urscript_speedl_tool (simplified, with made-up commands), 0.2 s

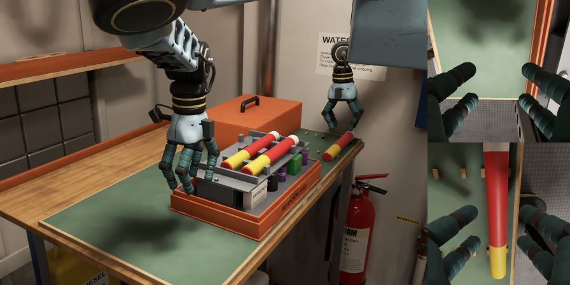R 400 395 1190, 9 99 -7, 82 -11 -55, 40, tips 19 -28 131, 19 28 131, -19 28 131, -19 -28 131. L -44 333 686, 0 100 0, 55 0 83, 44, tips 19 30 131, 19 -30 131, -19 -30 131, -19 30 131. Base. Camera 1382, 0 36 93, 100 1 0

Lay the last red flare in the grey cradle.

right: speedl(in_tool([0.106, 0.005, 0.049, -0.08, 0.00, -0.04]), a=5)
right: rq_move(163)
right: set_thumb([0.000, 0.000, 0.000])
right: set_index([0.000, 0.000, 0.000])
right: set_middle([0.000, 0.000, 0.000])
right: set_ring([0.000, 0.000, 0.000])
left: speedl(in_tool([0.000, 0.002, 0.000, 0.00, 0.00, 0.00]), a=5)
left: rq_move(154)
left: set_thumb([0.000, 0.000, 0.000])
left: set_index([0.000, 0.000, 0.000])
left: set_middle([0.000, 0.000, 0.000])
left: set_ring([0.000, 0.000, 0.000])
set_base([0.000, 0.000, 0.00])
